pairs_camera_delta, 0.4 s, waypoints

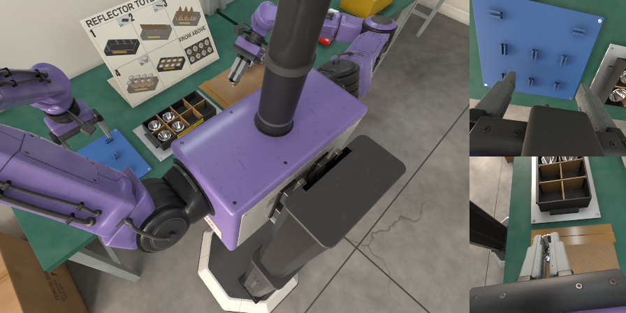R -1 -280 905, -48 81 32, -75 -58 33, 12. L -401 -38 715, -3 52 86, 73 -57 37, 94. Base. Camera 726, 3 -52 -86

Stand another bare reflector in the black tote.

R: position x=-89 y=+67 z=-44 rotation rx=-0.1 ry=-0.2 rz=+0.4 grip=+2 | L: position x=+0 y=+0 z=+0 grip=+1 | base forward=+0 left=+0 turn_left=+0.0
